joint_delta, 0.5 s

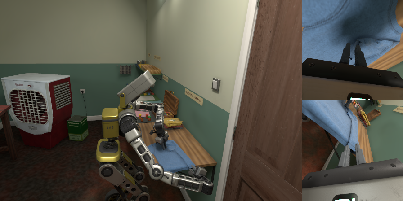R joints 30 36 -3 48 -70 108 -166, 454 -306 775, 2 98 -17, 42 15 90, 16. L joints 81 5 -98 111 -115 94 55, 336 -34 777, 27 8 -96, 75 61 26, 14. Torso joints 303. Base. Camera -29 -1246 1570, 19 93 -31, 98 -19 3

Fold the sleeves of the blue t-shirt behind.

R434550542522538512520516 L506507579528584513528513 B500500500
